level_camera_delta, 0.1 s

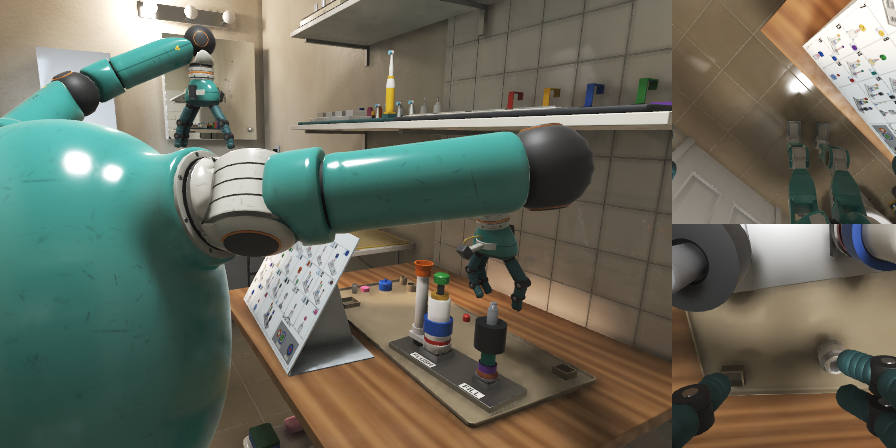R 321 302 780, 20 98 10, -46 0 89, 63, tips 0 -41 146, 12 40 147, -12 39 146. L -326 22 1074, 0 100 0, 93 0 -36, 126, tips 0 75 145, 12 -74 147, -12 -74 147. Base. Camera 463, 0 21 98, 100 -1 0

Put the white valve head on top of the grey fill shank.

R520520531497534507501t500500500i500500500m500501500 L500499499500500500500 B500500500
